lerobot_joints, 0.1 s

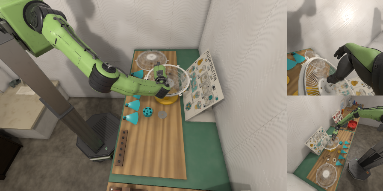R joints -32 71 69 57 48, 386 -493 249, 55 27 -79, 58 56 59, 74, tips 15 2 125, 23 91 126, 6 91 125, -10 40 66. Torso joints 929. Base. Camera -152 -857 887, 44 42 -79, 62 -78 -7
{"j1.pos": -32.4, "j2.pos": 71.5, "j3.pos": 68.5, "j4.pos": 57.2, "j5.pos": 47.5, "grip.pos": 77, "thumb_x.pos": 14.9, "thumb_y.pos": 2.2, "thumb_z.pos": 124.5, "index_x.pos": 23.3, "index_y.pos": 91.2, "index_z.pos": 125.6, "middle_x.pos": 6.2, "middle_y.pos": 91.0, "middle_z.pos": 125.5, "ring_x.pos": -10.2, "ring_y.pos": 40.3, "ring_z.pos": 65.8, "t1.pos": 929.2, "forward.pos": 0.0, "left.pos": 0.0, "turn_left.pos": 0.0}

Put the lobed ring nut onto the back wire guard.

{"j1.pos": -30.3, "j2.pos": 69.2, "j3.pos": 78.5, "j4.pos": 44.4, "j5.pos": 44.3, "grip.pos": 77, "thumb_x.pos": 14.9, "thumb_y.pos": 2.3, "thumb_z.pos": 124.5, "index_x.pos": 23.3, "index_y.pos": 91.4, "index_z.pos": 125.6, "middle_x.pos": 6.2, "middle_y.pos": 91.2, "middle_z.pos": 125.5, "ring_x.pos": -10.2, "ring_y.pos": 40.5, "ring_z.pos": 65.0, "t1.pos": 929.2, "forward.pos": 0.1, "left.pos": 0.0, "turn_left.pos": 0.0}
